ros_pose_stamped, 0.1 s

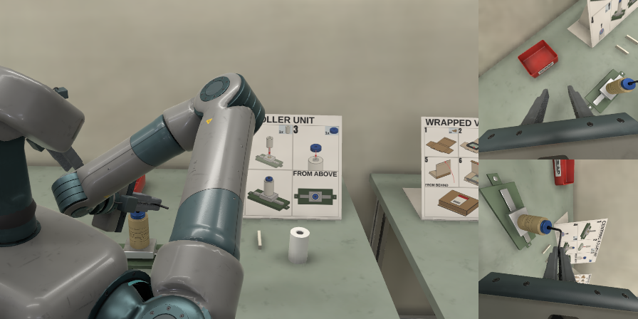R 528 157 999, 87 -2 -50, 50 -1 87, 4. L 547 424 1008, 48 -5 -88, -9 -100 0, 50. Base. Camera -300 -517 1625, 79 43 -43, 49 -87 3
right_pose: {position: {x: 0.5279, y: 0.1571, z: 0.9987}, orientation: {x: 0.618, y: 0.606, z: 0.349, w: 0.358}}
right_gripper: {position: 0.0042}
left_pose: {position: {x: 0.5475, y: 0.4241, z: 1.0082}, orientation: {x: 0.968, y: -0.043, z: 0.249, w: 0.013}}
left_gripper: {position: 0.0500}
base: {forward: 0.0000, left: 0.0000, turn_left: 0.000}

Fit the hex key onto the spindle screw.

right_pose: {position: {x: 0.5280, y: 0.1571, z: 0.9930}, orientation: {x: 0.618, y: 0.607, z: 0.349, w: 0.358}}
right_gripper: {position: 0.0000}
left_pose: {position: {x: 0.5474, y: 0.4238, z: 1.0083}, orientation: {x: 0.968, y: -0.043, z: 0.249, w: 0.013}}
